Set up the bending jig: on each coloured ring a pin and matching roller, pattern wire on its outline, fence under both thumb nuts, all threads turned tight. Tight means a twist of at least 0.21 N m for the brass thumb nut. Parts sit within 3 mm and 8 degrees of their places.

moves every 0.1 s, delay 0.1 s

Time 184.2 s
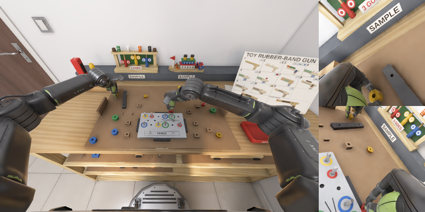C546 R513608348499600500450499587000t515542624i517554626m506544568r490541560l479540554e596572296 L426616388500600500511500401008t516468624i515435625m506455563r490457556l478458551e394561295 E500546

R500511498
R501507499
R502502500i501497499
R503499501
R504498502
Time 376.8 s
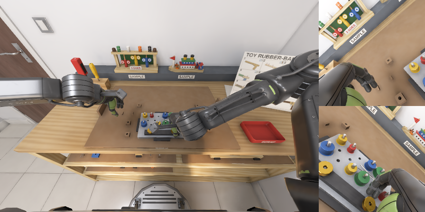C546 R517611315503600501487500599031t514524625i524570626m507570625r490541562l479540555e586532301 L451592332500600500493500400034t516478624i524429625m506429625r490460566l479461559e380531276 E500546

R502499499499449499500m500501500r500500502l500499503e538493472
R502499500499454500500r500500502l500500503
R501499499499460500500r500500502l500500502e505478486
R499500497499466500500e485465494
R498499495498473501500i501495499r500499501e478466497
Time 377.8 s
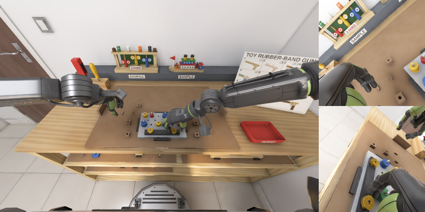C546 R517610315502600501402502521031t514523625i523568625m506571625r490540566l478539559e600523289 L451592332500600500493500400034t516478624i524429625m506429625r490460566l479461559e380531276 E500546

R501501501499468499500e510554510
R500500500499460499500
R500500499499454500500
R499500498499450500500
R500500498499447499500
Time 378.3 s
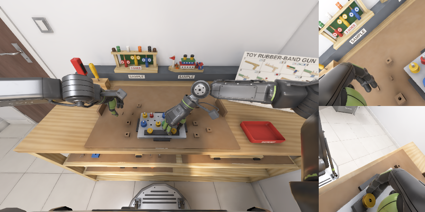C546 R517611315502600501412502452032t514523625i524571625m506571625r490540566l478539560e601546294 L451592332500600500493500400034t516478624i524429625m506429625r490460566l479461559e380531276 E500546

R500500498499447499500e459507524
R500500499499448499500
R500500499500447499500e456498518
R500500498500448499500e458493514
R501499499500450499500t501506499i499497500m500496500e463493510
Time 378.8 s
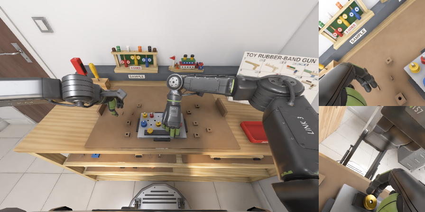C546 R517611315502600501493501400032t514523625i524570625m506571625r490540566l478539560e580550306 L451592332500600500493500400034t516478624i524429625m506429625r490460566l479461559e380531276 E500546

R501499499500466499500i499496500
R501499499500485499500m500495500
R501499499500495500500t500500501i500497500m500496500
Rt500498500i500496500m500500501
Rt501510497i500496499m500496498r500500499l501501499
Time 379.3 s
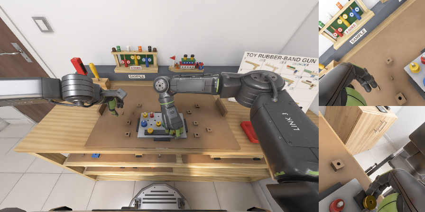C546 R517610315502600501535500406024t515527625i523567625m506566625r490540566l478539560e569548309 L451592332500600500493500400034t516478624i524429625m506429625r490460566l479461559e380531276 E500546

R501499500500503500500t502522492i499491497m500490495r500500497l501500497
R501499500501521500500t503529489i498488496m499486494e513499497
R501499500501542501500i498487496r500500497l501500497
R502499500501551501500t502527490i498486496m499485494r500500497l501501497e537499489
R502499500502553501500t502526490
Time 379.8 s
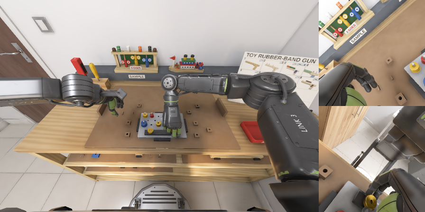C546 R517611315502600500493501400020t516531623i524565625m505566625r490540562l479539557e575549308 L451592332500600500493500400034t516478624i524429625m506429625r490460566l479461559e380531276 E500546

R501499500502553500500t502524491i498487496m500486494r500500497l500500498e543496481
R500499501502554501500t503521493i498490497m500487495r500500497l500500498
R499499503502554501500t505519494i499493498m498486495l500500498e539491476
R498499505503554501500t505517495i499497499m497485495r500501498l500501498
R497499507504549501500t503515495m496486495e525480478
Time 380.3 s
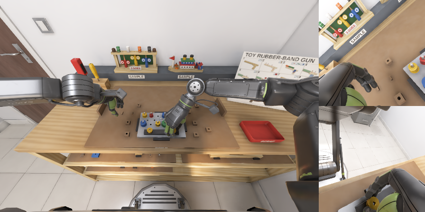C546 R517611313503600498413502451016t515534623i523559623m510571626r490540558l479540553e596546298 L451592332500600500493500400034t516478624i524429625m506429625r490460566l479461559e379531277 E500546

R496499511504544501500t500511496i500499500m496484495r500501499l500501499e513470483
R496499515504540501500t499505498m496486495r499501499l500501499e502463488
R498498517505533501500t499500500m495488496l500501499e495464492
R501498518505527501500t497482505i501506502m496495499r500499509l501498508e490466494
R502497519505524500500t498484505i501506502m495496499r500499509l501498508e491474496
